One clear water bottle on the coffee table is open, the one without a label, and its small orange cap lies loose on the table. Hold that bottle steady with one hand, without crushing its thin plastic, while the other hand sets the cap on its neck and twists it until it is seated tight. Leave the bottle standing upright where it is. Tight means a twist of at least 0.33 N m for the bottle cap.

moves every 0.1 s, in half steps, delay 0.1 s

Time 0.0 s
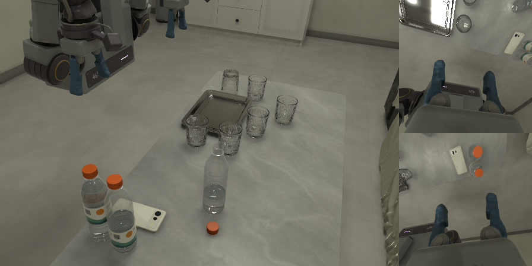C535 R450575396500600500464500407072e418526448 L487576483500600500463500407072e458530534

hold
B505498500
B517492500
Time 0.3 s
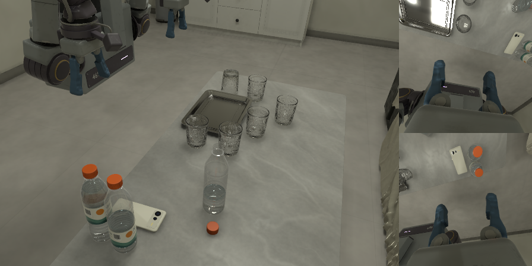C535 R450575396500600500464500407072e418526448 L487576483500600500463500407072e458530534

B529486500
B534483501
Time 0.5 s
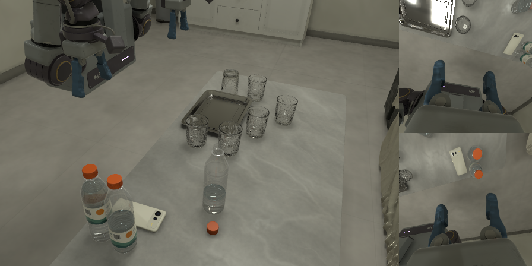C535 R452575394500600500464500407072e420526445 L489576480500600500463500407072e460530532

B529486501
B516492500
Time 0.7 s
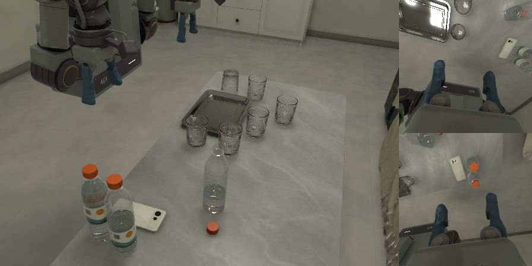C535 R460575386500600500464500407072e425526439 L497575472500600500463500407072e466530525

hold
hold
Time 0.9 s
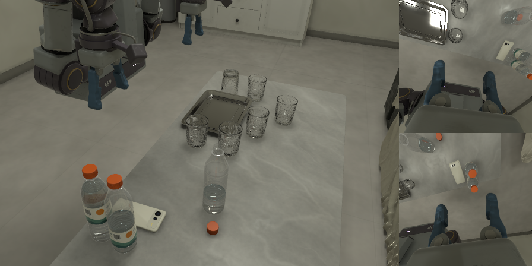C535 R462574383500600500464500407072e429526436 L499575470500600500463500407072e469530522

hold
hold
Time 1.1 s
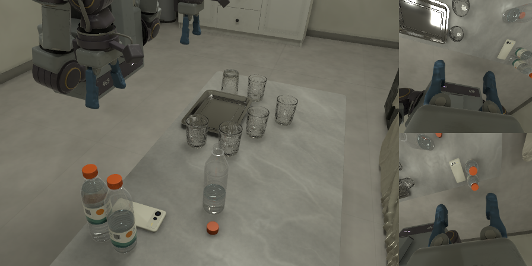C535 R460575385500600500464500407072e429526436 L497576472500600500463500407072e469530522

hold
hold
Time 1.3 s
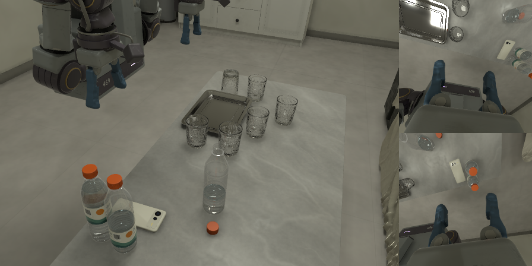C535 R461575384500600500464500407072e428526436 L498576471500600500463500407072e469530522

hold
hold
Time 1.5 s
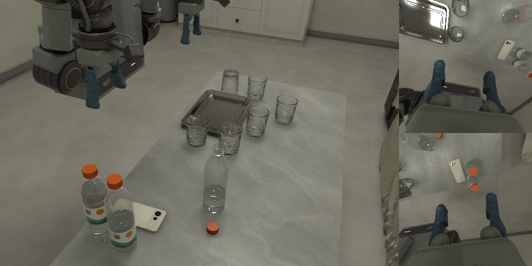C535 R460575385500600500464500407072e428526436 L498576471500600500463500407072e469530522

hold
R513520499500490500500 L507518490497508491500
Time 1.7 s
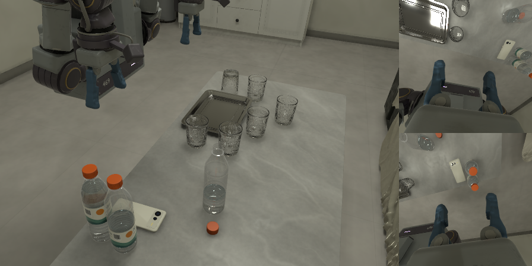C535 R460575385500600500464500407072e428526436 L498576471500600500463500407072e469530522

R527546499500480500500 L510536478492516478500e539502528
R547576497500468500500 L518558461484528466500e558506540
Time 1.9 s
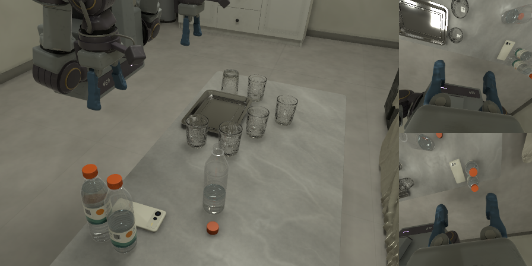C535 R461577384500600500467500406072e429526436 L498578470502600499461500408072e470530523

R562596497500458500500 L522572448476536456500e568514539
R569608497500452500500 L523580439468542451500e572522532
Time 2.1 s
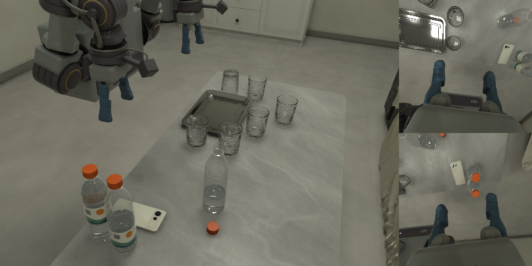C535 R466583384500600500476500403072e435528437 L500583467513599495454501411072e474530525

R572614496498450499480 L522582433463544450500
R572614496498450499500 L520582432459544452500
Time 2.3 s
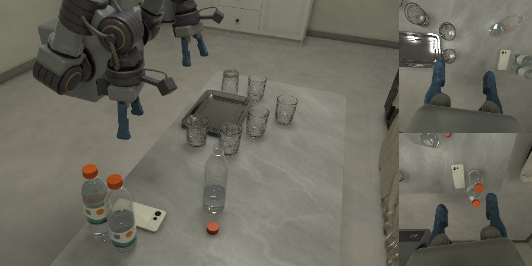C535 R472593384499600501490500400072e443531436 L502590462526595484443501418072e480532528

R572616496498450499500 L519582434457544456500
R572614496499448497500 L516582434455544459500
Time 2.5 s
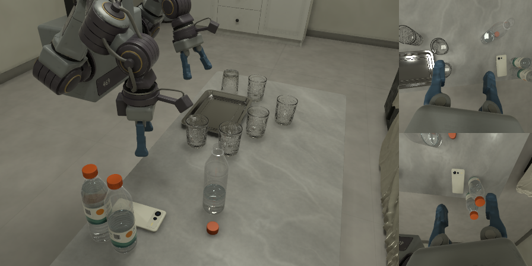C535 R478603383499600500505500400068e450536435 L504597456536588470433501426072e485534529

R572616496499448497500 L515582433453544462500
R572614496499448497500 L514584435449546465500
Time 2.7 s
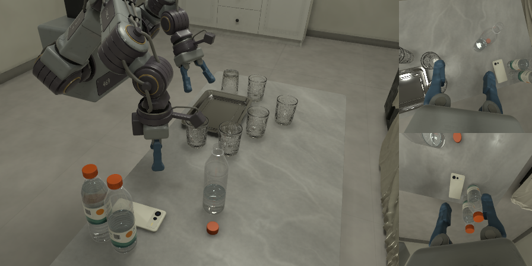C535 R484613383499600500521501402053e457541434 L506604450541579454424501435072e489537528

R572616496498450499500 L512584434447546468500
R573616495499450497500 L511584438445544471500
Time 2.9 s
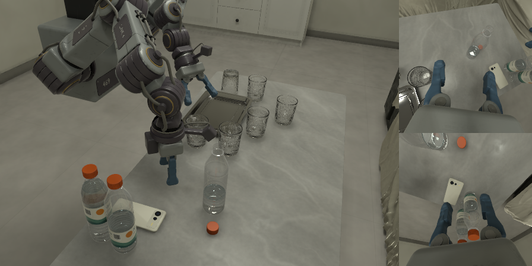C535 R490623383499600501535501406052e462546431 L507612444541567438416500446072e494541527

R573616495499450497500 L510584440445544474500
R572614496499450497500 L514582442445540479500e589654503
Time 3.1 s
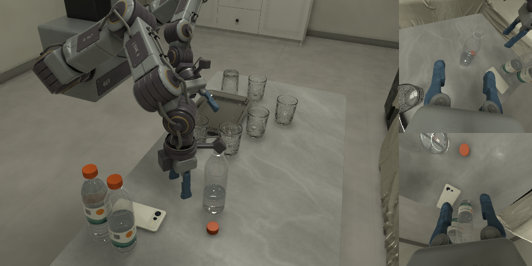C535 R496633382499600501549501413052e466553428 L507619438536553423409499458072e501549525

R570610498499452497500 L518578447445536481500e567664489
R564602496499460497500 L519570455455528485500e540642476
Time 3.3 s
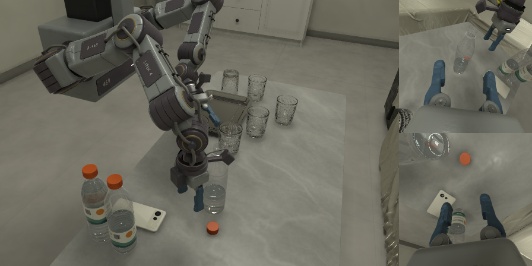C535 R502642382499600501561501421052e470560425 L508626432528538412405499469072e509561525

R557590496499472497500 L517564463470518488500e515614467
R544570498499484497500 L511552469483510494500
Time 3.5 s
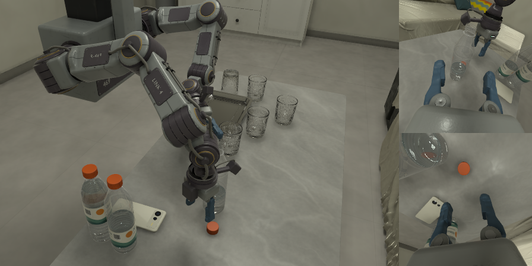C535 R508651382499600501570501429052e472568421 L510632429523526406403499476072e513574523

R533550497 L506540476
R520530499 L504524486
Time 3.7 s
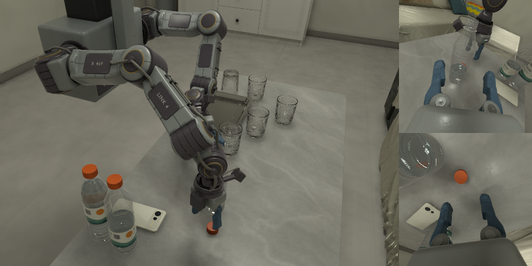C535 R511657381499600501573501432052e473574418 L511636426521522405402500479072e514581520

hold
hold
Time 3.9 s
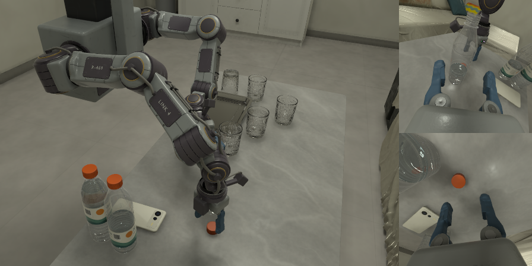C535 R513659381500600501573501432052e473578416 L511638425520521404402500479072e513584519

R501500498
hold
hold
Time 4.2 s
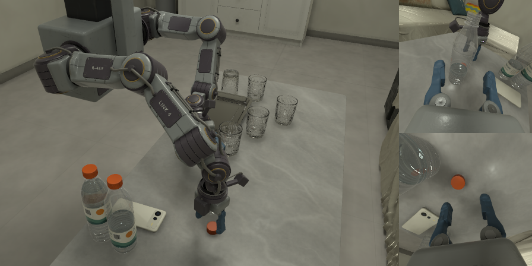C535 R513660381500600500573500432052e473578416 L511639425520521404402500479072e513585519

hold
hold
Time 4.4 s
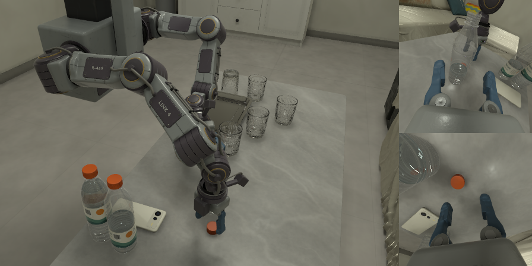C535 R513660381500600500573500432052e473578416 L511639425520521404402500479072e513585519

L505508484
L513516465501500498500
L520522444
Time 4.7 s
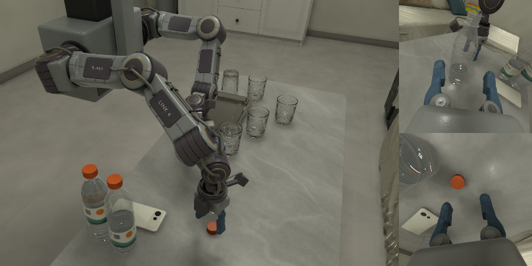C535 R513660381500600500573500432052e473578416 L511639424520521404402500479072e513585518

L521524430
L519520427
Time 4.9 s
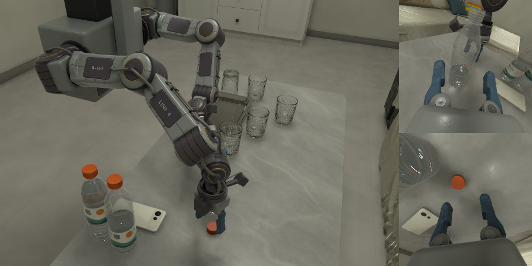C535 R513660381500600500573500432052e473578416 L513640421520521404402500479072e512588515

L516516434
L511512450
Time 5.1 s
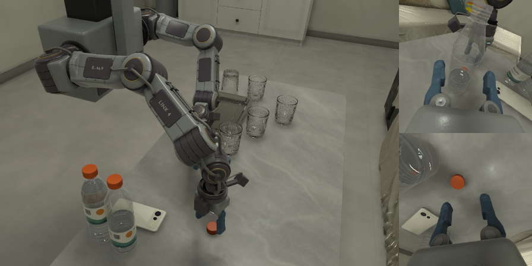C535 R513660381500600500573500432052e473578416 L515643413520521404402500479072e510591511

L507508464
L505506477
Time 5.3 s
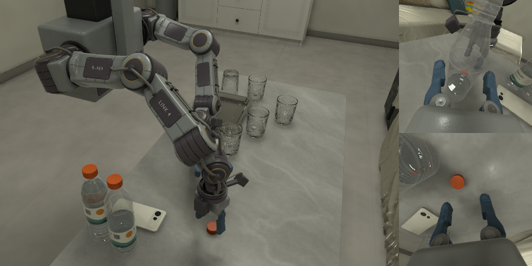C535 R513660381500600500573500432052e473578416 L516644408520521404402500479072e507594508

L504504486
hold
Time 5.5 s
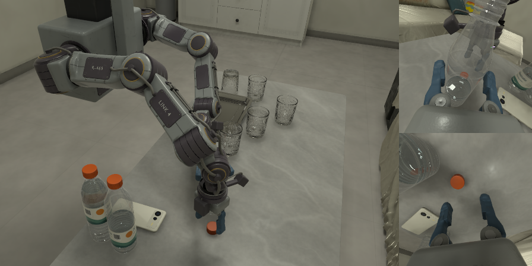C535 R513660381500600500573500432052e473578416 L517645406520521404402500479072e506595506

hold
hold
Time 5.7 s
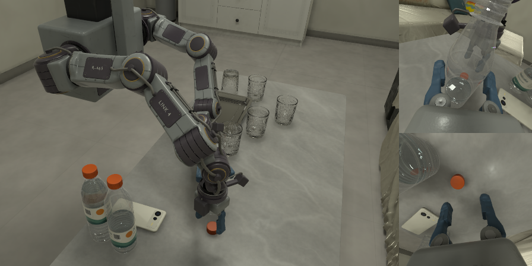C535 R513660381500600500573500432052e473578416 L517645405520521404402500479072e506596506

L500500500500500500483
hold
hold
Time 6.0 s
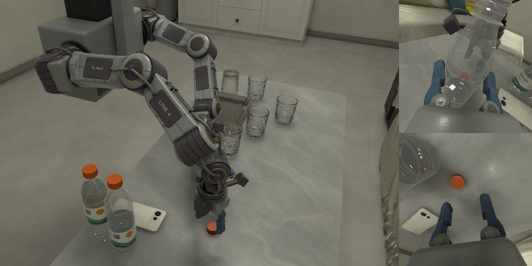C535 R513660381500600500573500432052e473578416 L517645405520521404402500479072e506596506

hold
hold
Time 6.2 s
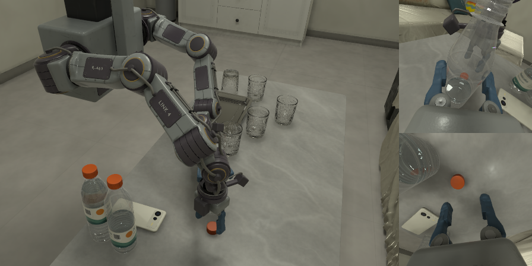C535 R513660381500600500573500432052e473578416 L517645405520521404402500479064e506596506

hold
hold
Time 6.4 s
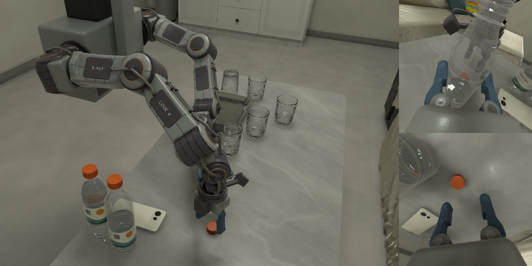C535 R513660381500600500573500432052e473578416 L517645405520521404402500479061e506596506

hold
R502508508 L498494503500500500493
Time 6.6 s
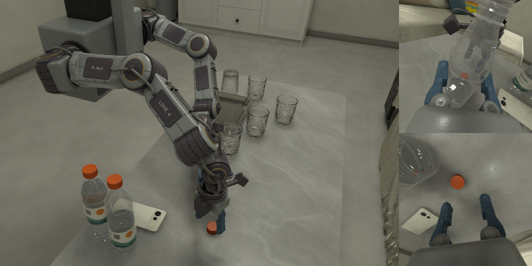C535 R513660381500600500573500432052e473578416 L517645405520521404402500479060e506596506

R505516515 L497490508500500500504
R507526526 L497488519
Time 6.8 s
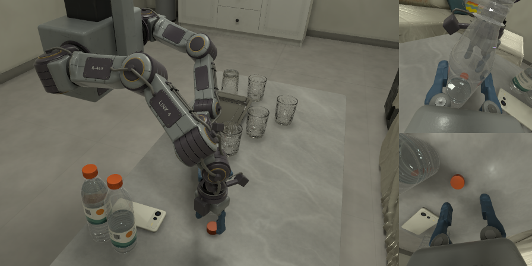C535 R513660381500600500573500432052e473578416 L517645405520521404402500479060e506596506

R511532531 L496492528
R511540531 L494496532
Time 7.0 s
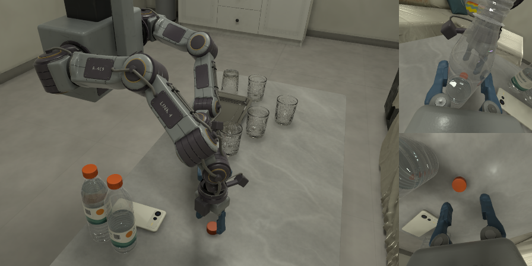C535 R513661382500600500573500432052e474579417 L516644406520521404402500479060e507594507

R508544524 L494498527
R505544515 L496498517
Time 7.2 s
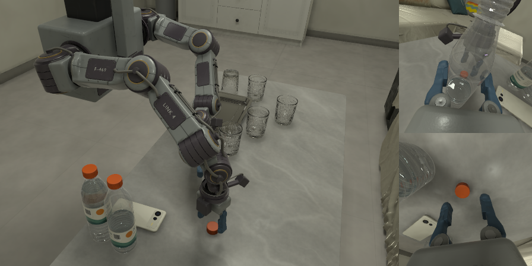C535 R515665386500600500573500432052e474581419 L516643409521521404402500479060e508593508

R503540507
R502530501
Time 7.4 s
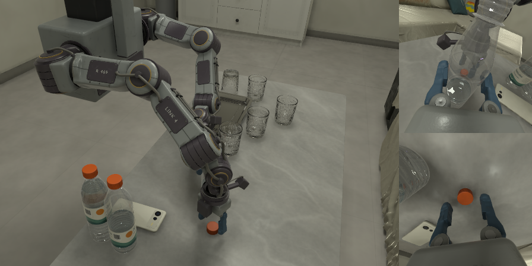C535 R515669388500600500573500432052e475583419 L515643411521521404402500479060e509592510

R501522498 L500500500
R501512498
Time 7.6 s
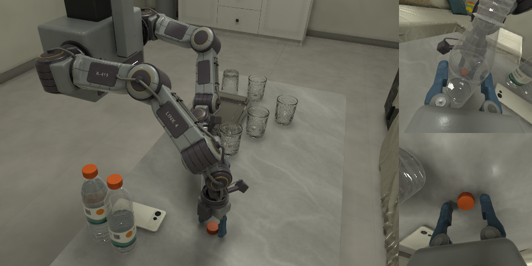C535 R515672388500600500573500432052e475586419 L515643411520521404402500479060e509592510

R500508500
R500504500
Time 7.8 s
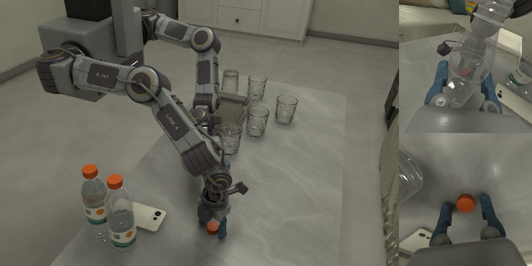C535 R515674388500600500573500432052e475587419 L515643412520521404402500479060e509592510

hold
hold
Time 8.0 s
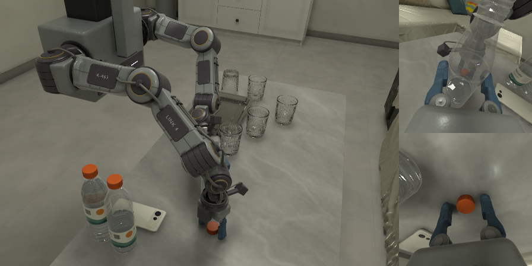C535 R515674388500600500573500432052e475587419 L515643412520521404402500479060e509592510

R500500500499500502460
R500500500499500502460
